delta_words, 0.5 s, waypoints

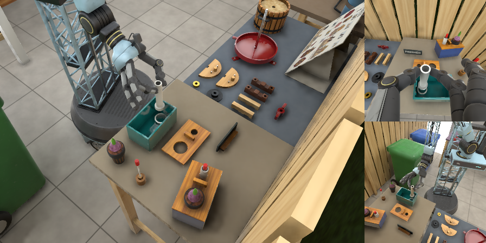R -67 702 641, 68 52 -52, -59 -3 -81, 18, tips 0 -22 175, 30 95 176, 0 19 177, -30 95 176. Camera 901, 2 82 58, 100 -2 0

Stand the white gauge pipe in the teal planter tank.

R right 1 down 63 near 2 tipleft 1 close 15t500513496i500500500m500479491r500500500
